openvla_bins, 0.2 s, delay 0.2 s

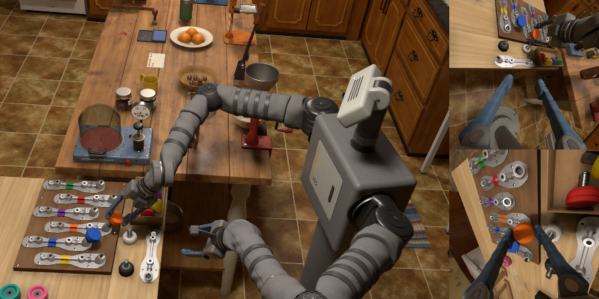R -350 221 1732, -64 59 49, 76 43 48, 46. L -97 272 1560, -58 18 79, 30 -86 42, 53. Camera 1346, 9 -76 -65

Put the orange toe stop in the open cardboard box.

128 128 128 186 76 84 77 128 128 128 128 128 128 110
